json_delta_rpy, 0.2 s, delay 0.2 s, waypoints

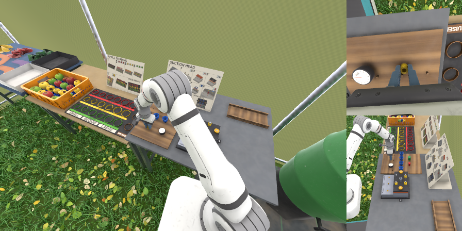R 421 478 34, 0 0 -100, 12 99 0, 17. Base. Camera -2 173 737, 62 19 -77, 29 -96 0

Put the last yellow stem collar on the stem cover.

{"arm": {"position": {"x": 5.0, "y": -50.7, "z": 40.0}, "rotation": {"roll": 0.1, "pitch": 0.4, "yaw": 0.0}, "grip": 0.00}, "base": {"forward": -0.6, "left": 0.0, "turn_left": 0.0}}
